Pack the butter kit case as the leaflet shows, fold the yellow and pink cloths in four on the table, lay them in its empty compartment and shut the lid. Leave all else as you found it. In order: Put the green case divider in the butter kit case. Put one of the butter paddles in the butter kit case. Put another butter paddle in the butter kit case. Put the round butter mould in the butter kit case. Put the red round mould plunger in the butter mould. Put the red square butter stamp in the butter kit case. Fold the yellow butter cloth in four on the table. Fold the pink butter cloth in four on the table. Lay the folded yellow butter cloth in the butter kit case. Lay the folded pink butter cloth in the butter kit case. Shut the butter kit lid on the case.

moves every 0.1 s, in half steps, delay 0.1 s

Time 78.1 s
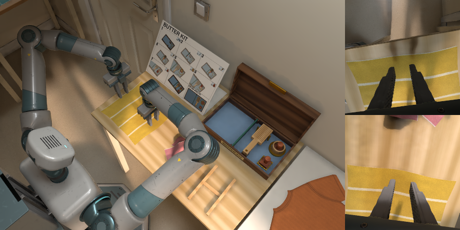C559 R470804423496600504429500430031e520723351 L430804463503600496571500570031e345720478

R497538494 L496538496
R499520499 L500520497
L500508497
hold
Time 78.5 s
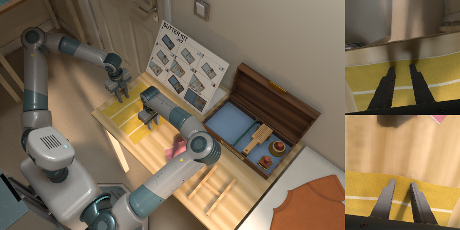C559 R469810422496600504429500430031e521726352 L429810463504600496571500570031e346723480

hold
R500504497500500500497 L500502497500500500497
hold
R501504499500500500497 L500504497500500500497
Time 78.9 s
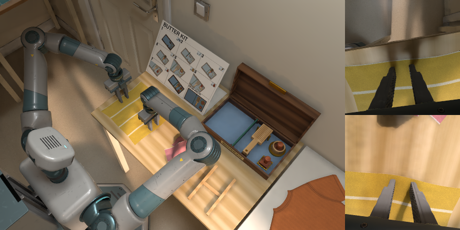C559 R469810422496600504429500430028e521726352 L429810463504600497571500570028e346723480

hold
R501504499500500500497 L500504497500500500497
hold
R500504497501500501497 L501504499500500500497
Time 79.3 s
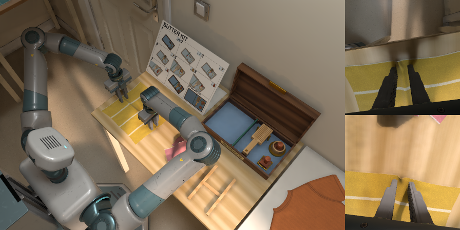C559 R469810422496600504429500430023e521726352 L429810463504600497571500570023e346723480

hold
R501504499500500500497 L501504499500500500497
R501504499500500500500
R501504499500500500497 L499504499500500500497
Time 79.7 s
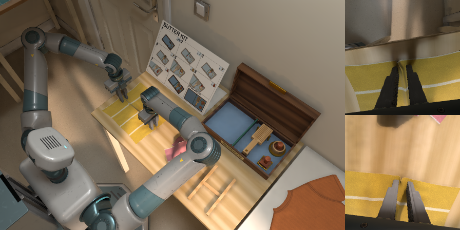C559 R469810422496600504429500430018e521726352 L430810463503600497571500570017e346722480

hold
R500504497500500500497 L499504499500500500497
hold
R500504497500500500497 L499504499500500500497
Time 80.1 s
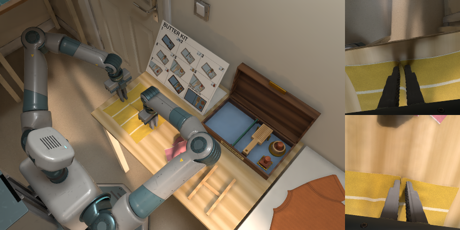C559 R469810422496600504429500430012e521726352 L430810463503600497571500570012e346723480

hold
R501504499500500500497 L499504499500500500497
hold
R500504497500500500497
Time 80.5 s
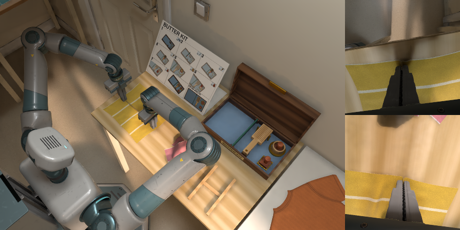C559 R469810422496600504429500430002e521726352 L429810463503600497571500570002e346723480

hold
hold
R500504497500500500508
hold
